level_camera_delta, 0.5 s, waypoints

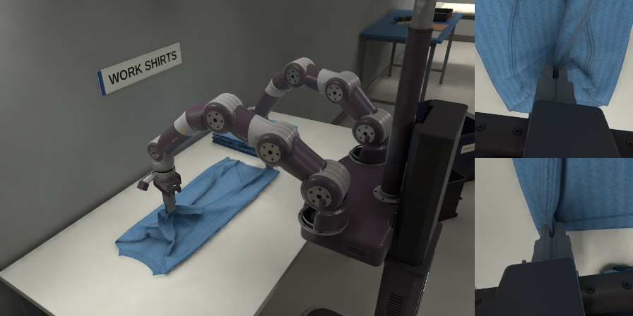R 102 858 1410, 20 97 -15, -81 25 54, 4. L -253 795 1057, 1 100 0, 63 -1 -78, 5. Base. Camera 904, -2 50 86, 100 4 0

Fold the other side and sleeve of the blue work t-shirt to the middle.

R499501501500500500502 L497504502500501500501 B500500500
